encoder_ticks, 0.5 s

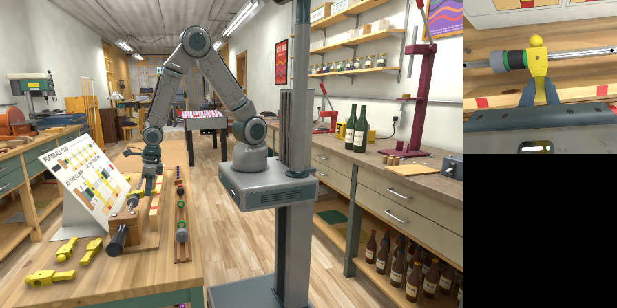R joints -12 28 -11 131 6 12 2, 474 4 78, 18 -6 -98, -9 -100 4, 17. Torso joints 590. Base. Camera 408 988 457, -25 -93 -25, -96 27 -3
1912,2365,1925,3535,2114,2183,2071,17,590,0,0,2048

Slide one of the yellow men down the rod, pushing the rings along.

1695,2392,1863,3492,2129,2216,2221,0,590,0,0,2048
